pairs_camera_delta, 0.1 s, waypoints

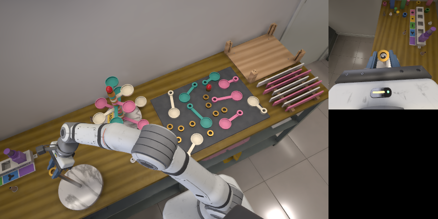R -437 242 899, -53 73 44, -60 -69 41, 33. Base. Camera 1193, -5 -48 -87

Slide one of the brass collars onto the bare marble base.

position x=+0 y=+3 z=+5 grip=-6 | base forward=+0 left=+0 turn_left=+0.0
